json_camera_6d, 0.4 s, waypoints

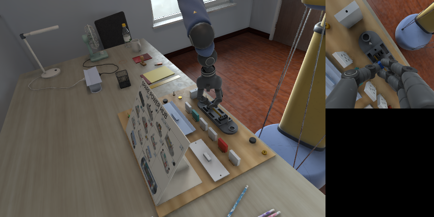R 236 -26 938, 23 68 70, 94 3 -33, 0, tips 0 -9 176, 15 11 179, -15 4 175. Camera 707, -13 -75 -65
{"arm": {"position": [0.236, -0.026, 0.938], "rotation": [0.243, -0.735, 0.633, 0.943, 0.028, -0.330], "gripper": 0.000, "thumb": [0.000, -0.009, 0.176], "index": [0.015, 0.011, 0.179], "middle": [-0.015, 0.004, 0.175]}}

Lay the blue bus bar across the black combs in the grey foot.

{"arm": {"position": [0.238, -0.020, 0.942], "rotation": [0.253, -0.736, 0.627, 0.935, 0.019, -0.355], "gripper": 0.000, "thumb": [0.000, 0.003, 0.170], "index": [0.015, -0.005, 0.172], "middle": [-0.015, 0.000, 0.174]}}
